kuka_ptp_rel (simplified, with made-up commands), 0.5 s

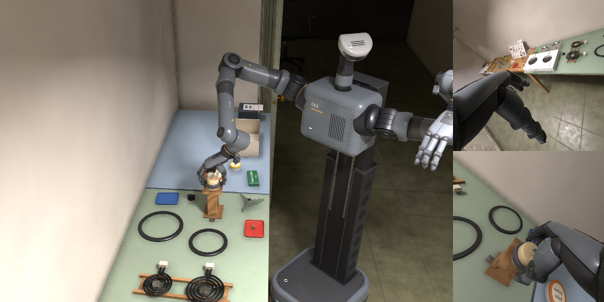R joints 105 69 -116 108 -114 70 -66, 537 -245 162, 0 0 -100, 68 -73 0, 68, tips 17 4 123, 27 89 125, 6 89 125, -13 40 67. L joints -48 87 97 109 106 -100 12, 339 503 547, 0 0 -100, -100 0 0, 96, tips 17 13 122, 29 -106 123, 6 -107 125, -18 -107 121. Torso joints 749. Camera 1549 922 1250, -58 -62 -52, -73 68 0

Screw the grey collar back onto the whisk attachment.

R: PTP_REL {A1 2.13, A2 7.57, A3 -3.82, A4 4.39, A5 -5.44, A6 -15.92, A7 -20.14}
R: GRIP(68.5)
L: PTP_REL {A1 -0.01, A2 0.01, A3 -0.05, A4 -0.17, A5 -0.01, A6 0.01, A7 -0.14}
